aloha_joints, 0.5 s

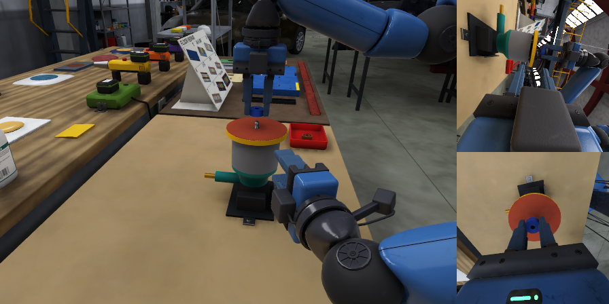R joints -19 19 92 0 -111 -85, 516 -64 212, 0 0 -100, -97 -24 0, 27. L joints 12 -14 81 99 -70 -25, 422 78 168, 55 -83 0, 0 0 100, 34. Torso joints 845. Base. Camera 336 523 416, 34 -83 -44, -92 -39 1
[0.214, -0.248, 1.410, 1.726, -1.230, -0.435, 0.37, -0.336, 0.327, 1.606, -0.004, -1.936, -1.479, 0.28, 0.845, 0.000, 0.000, 0.000]

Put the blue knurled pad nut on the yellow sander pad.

[0.214, -0.246, 1.408, 1.728, -1.231, -0.437, 0.37, -0.356, 0.323, 1.610, 0.001, -1.936, -1.456, 0.00, 0.845, 0.000, 0.000, 0.000]
